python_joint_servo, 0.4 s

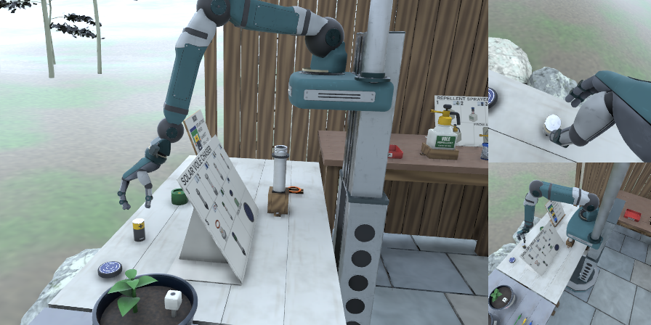R joints -24 72 92 -16 39, 574 266 106, -13 36 -93, 98 -11 -18, 56, tips 15 12 124, 21 82 125, 5 83 126. Torso joints 890. Base. Camera 138 1198 561, 12 -94 -31, -99 -14 1
arm.servo_j([-0.421, 1.252, 1.611, -0.284, 0.679])
arm.gripper.move(0.056)
arm.move_thumb(0.015, 0.012, 0.124)
arm.move_index(0.021, 0.082, 0.125)
arm.move_middle(0.005, 0.083, 0.126)
torso.move(0.890)
base.move(0.000, 0.000, 0.000)

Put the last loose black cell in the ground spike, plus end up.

arm.servo_j([-0.422, 1.265, 1.602, -0.289, 0.678])
arm.move_thumb(0.015, 0.011, 0.124)
